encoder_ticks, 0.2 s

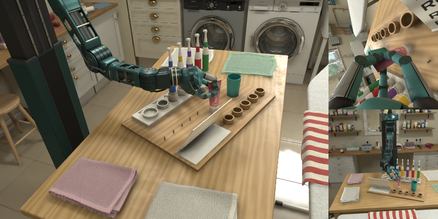R joints 19 25 70 86 -40 120, 688 -24 118, 63 53 -58, -70 6 -71, 8, tips 0 -7 153, 8 4 154, -18 10 154. Torso joints 726. Base. Camera 840 -862 635, -32 75 -58, 94 34 -8
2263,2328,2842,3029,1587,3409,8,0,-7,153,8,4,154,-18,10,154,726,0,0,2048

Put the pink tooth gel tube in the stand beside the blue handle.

2264,2330,2841,3031,1580,3403,0,0,-2,149,-1,0,147,-7,4,149,726,0,0,2048
